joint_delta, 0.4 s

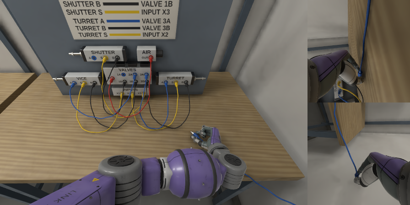R joints 59 121 -112 142 -37 -72 82, 165 -546 129, -1 -83 -56, 100 -2 1, 1, tips 15 35 124, 16 59 126, 6 44 64, -10 42 57. L joints 68 -17 -92 63 -21 -81 27, 488 -183 10, 62 55 -56, -67 75 -1, 9, tips 14 -30 125, 15 -64 125, 6 -44 74, -10 -40 67. Torso joints 441. Base. Head 0 45. Camera 164 0 528, 71 0 -70, 0 -100 0

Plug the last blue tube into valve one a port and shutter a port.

R500500500500500500500499t501508498i501491497m500500500r500500500 L500501500500501502501491t501493500i501506500m500500500r500500500 B500500500
